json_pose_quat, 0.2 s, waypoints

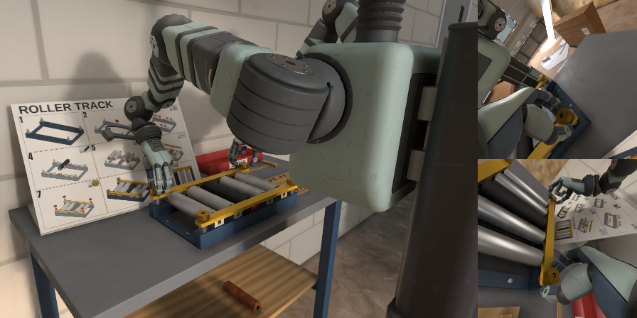R 473 -157 73, -1 0 -100, 54 84 0, 36, tips 13 15 104, 20 64 105, 5 64 105, -9 34 55. L 477 142 72, 0 1 -100, 100 -5 -1, 27, tips 12 -19 104, 20 -60 105, 4 -58 105, -8 -34 50. Base. Camera -173 524 375, 67 -68 -29, -71 -71 2
{"right": {"position": [0.473, -0.157, 0.073], "rotation": [0.006, -0.281, -0.960, 0.000], "gripper": 0.036, "thumb": [0.013, 0.015, 0.104], "index": [0.020, 0.064, 0.105], "middle": [0.005, 0.064, 0.105], "ring": [-0.009, 0.034, 0.055]}, "left": {"position": [0.477, 0.142, 0.072], "rotation": [0.004, -0.725, -0.689, 0.000], "gripper": 0.027, "thumb": [0.012, -0.019, 0.104], "index": [0.020, -0.060, 0.105], "middle": [0.004, -0.058, 0.105], "ring": [-0.008, -0.034, 0.050]}, "base": [0.000, 0.000, 0.000]}

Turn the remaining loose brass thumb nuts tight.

{"right": {"position": [0.473, -0.156, 0.073], "gripper": 0.037, "thumb": [0.012, 0.014, 0.105], "index": [0.020, 0.064, 0.106]}, "left": {"position": [0.477, 0.143, 0.073], "rotation": [0.005, -0.615, -0.788, 0.001], "gripper": 0.040, "thumb": [0.012, -0.013, 0.104], "index": [0.020, -0.066, 0.105], "middle": [0.005, -0.065, 0.105], "ring": [-0.008, -0.034, 0.053]}}
